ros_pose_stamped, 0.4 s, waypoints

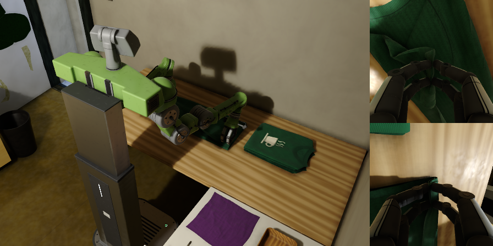R 501 -319 40, -46 0 -89, -89 0 46, 0, tips 18 -8 143, 18 7 143, -18 8 143, -18 -8 143. L 610 171 84, 3 0 -100, 86 -51 2, 0, tips 19 9 144, 18 -7 142, -18 -8 143, -18 7 143. Base. Camera -759 -900 1305, 63 44 -64, 57 -82 0
right_pose: {position: {x: 0.5006, y: -0.3192, z: 0.0399}, orientation: {x: 0.687, y: -0.688, z: -0.165, w: 0.167}}
right_gripper: {position: 0.0000}
right_thumb: {thumb_x: 0.0184, thumb_y: -0.0083, thumb_z: 0.1433}
right_index: {index_x: 0.0184, index_y: 0.0070, index_z: 0.1427}
right_middle: {middle_x: -0.0184, middle_y: 0.0079, middle_z: 0.1433}
right_ring: {ring_x: -0.0184, ring_y: -0.0078, ring_z: 0.1431}
left_pose: {position: {x: 0.6103, y: 0.1714, z: 0.0841}, orientation: {x: 0.869, y: 0.494, z: 0.011, w: 0.008}}
left_gripper: {position: 0.0000}
left_thumb: {thumb_x: 0.0191, thumb_y: 0.0088, thumb_z: 0.1435}
left_index: {index_x: 0.0184, index_y: -0.0066, index_z: 0.1420}
left_middle: {middle_x: -0.0184, middle_y: -0.0079, middle_z: 0.1427}
left_ring: {ring_x: -0.0184, ring_y: 0.0074, ring_z: 0.1431}
base: {forward: 0.0000, left: 0.0000, turn_left: 0.000}

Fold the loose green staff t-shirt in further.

right_pose: {position: {x: 0.5036, y: -0.3191, z: 0.0346}, orientation: {x: 0.685, y: -0.686, z: -0.173, w: 0.175}}
right_thumb: {thumb_x: 0.0184, thumb_y: 0.0187, thumb_z: 0.1253}
right_index: {index_x: 0.0184, index_y: -0.0309, index_z: 0.1146}
right_middle: {middle_x: -0.0184, middle_y: -0.0309, middle_z: 0.1149}
right_ring: {ring_x: -0.0184, ring_y: 0.0303, ring_z: 0.1150}
left_pose: {position: {x: 0.6254, y: 0.1714, z: 0.0486}, orientation: {x: 0.882, y: 0.471, z: 0.004, w: 0.003}}
left_thumb: {thumb_x: 0.0183, thumb_y: -0.0192, thumb_z: 0.1254}
left_index: {index_x: 0.0184, index_y: 0.0299, index_z: 0.1151}
left_middle: {middle_x: -0.0184, middle_y: 0.0299, middle_z: 0.1147}
left_ring: {ring_x: -0.0184, ring_y: -0.0306, ring_z: 0.1141}
base: {forward: 0.0001, left: 0.0000, turn_left: 0.000}
